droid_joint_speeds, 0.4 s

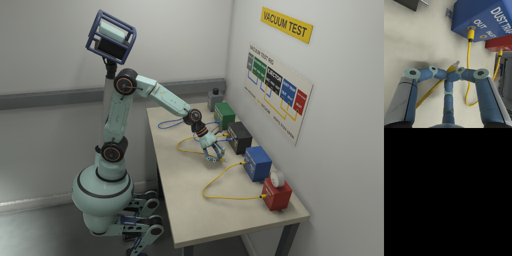R joints 15 -4 117 -45 23 128, 486 -209 50, 47 -47 -75, -34 -88 33, 2, tips 0 -10 133, 5 3 129, -9 7 133. Torso joints 58. Base. Camera 75 -1175 911, 22 81 -55, 97 -25 2

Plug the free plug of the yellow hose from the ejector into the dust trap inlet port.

[0.36, -0.07, -0.12, 1.49, -0.23, -1.96, 1.00, 0.000, 0.000, 0.000, 0.000, 0.000, 0.000, 0.000, 0.000, 0.000, 0.000, 0.000, 0.000, 0.000]
